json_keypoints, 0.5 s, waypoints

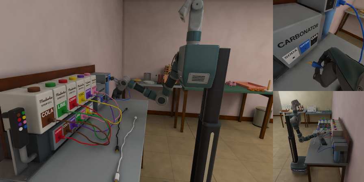R 604 -303 908, 38 25 -89, 34 -93 -12, 3, tips 18 33 107, 18 56 110, 7 45 63, -10 43 56, -22 41 51. Base. Camera 266 897 1290, 10 -97 -23, -99 -11 3
{"arm": {"points": [558.3, -332.9, 1014.5, 600.2, -292.3, 909.0, 608.0, -313.5, 906.4], "thumb": [18.4, 32.7, 107.0], "index": [18.2, 56.5, 109.8], "middle": [6.7, 44.6, 62.8], "ring": [-9.9, 43.3, 55.7], "little": [-21.6, 41.4, 51.0]}, "base": [0.0, 0.0, 0.000]}

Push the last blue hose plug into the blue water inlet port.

{"arm": {"points": [593.1, -352.9, 990.7, 642.5, -324.9, 884.6, 643.5, -344.6, 881.7], "thumb": [19.9, 52.3, 94.2], "index": [24.5, 32.5, 91.8], "middle": [6.7, 44.6, 62.7], "ring": [-10.2, 42.8, 55.8], "little": [-20.9, 40.5, 51.8]}}
